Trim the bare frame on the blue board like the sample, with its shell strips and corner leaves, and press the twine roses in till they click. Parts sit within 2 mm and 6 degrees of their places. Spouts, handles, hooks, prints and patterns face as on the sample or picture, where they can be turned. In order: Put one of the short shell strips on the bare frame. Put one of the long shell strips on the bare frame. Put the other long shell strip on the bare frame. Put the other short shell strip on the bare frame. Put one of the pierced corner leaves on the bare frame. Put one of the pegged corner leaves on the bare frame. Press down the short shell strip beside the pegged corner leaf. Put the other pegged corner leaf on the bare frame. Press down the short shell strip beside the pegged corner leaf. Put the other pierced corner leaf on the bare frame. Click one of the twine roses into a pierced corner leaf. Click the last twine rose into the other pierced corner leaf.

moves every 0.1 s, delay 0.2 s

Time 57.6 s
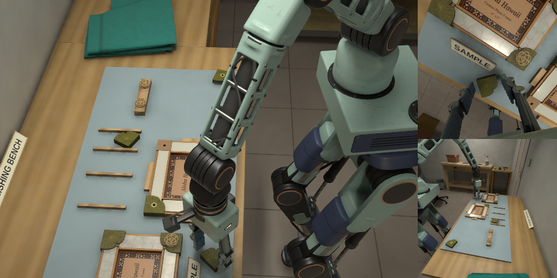C547 R496746396500600501432500573063e533607435

hold
hold
R500500500500500499476
hold
R500500500
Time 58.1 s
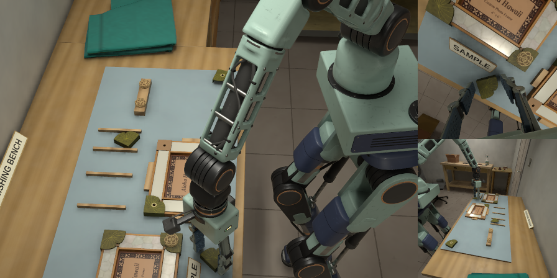C547 R495747396500600501432500573063e533608435

hold
hold
hold
R500499500
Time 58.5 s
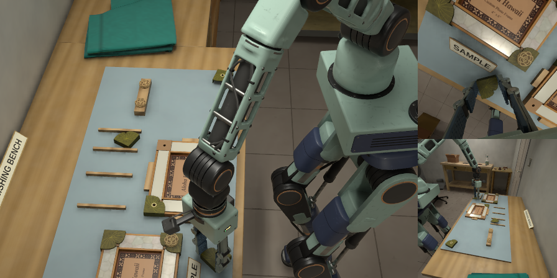C547 R496747396501600501432500573047e532608435

R500494500
R500487501
R499482503500502500500
R498480506500505500500
